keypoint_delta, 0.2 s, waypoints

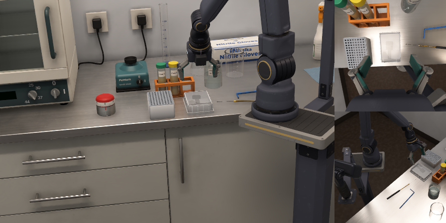R 64 632 1631, -3 91 41, 100 0 9, 95. Camera 749, -2 42 91, 100 6 0

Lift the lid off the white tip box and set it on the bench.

done
